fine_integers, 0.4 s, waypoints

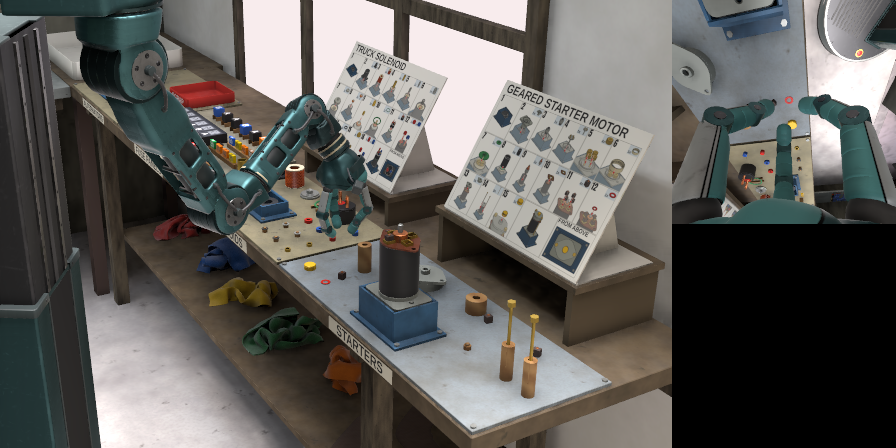R 394 335 154, -1 3 -100, -99 12 2, 30, tips 0 -21 153, 24 14 152, -18 11 153. Base. Camera 493 -1474 951, -5 91 -40, 100 6 0
39400,33467,15395,-20715,23482,458,2981,0,-2124,15256,2356,1360,15222,-1834,1059,15251,0,0,0

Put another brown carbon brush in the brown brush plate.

39048,40135,6427,-21820,22583,-52,2966,0,-2135,15190,2339,1370,15226,-1844,1065,15247,19,0,-1
